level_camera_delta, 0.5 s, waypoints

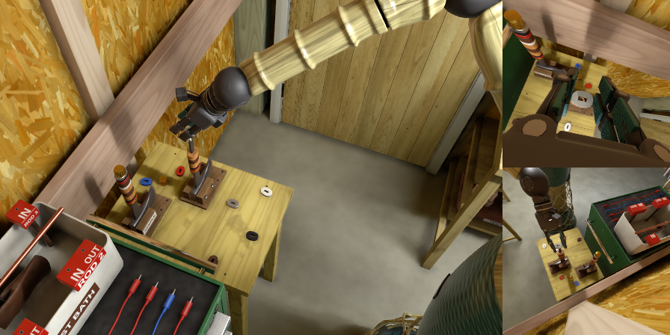R -163 894 742, -55 80 22, 37 0 93, 34. Camera 1215, 0 82 57, 100 0 0

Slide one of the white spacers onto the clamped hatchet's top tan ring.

R500521499500500500495
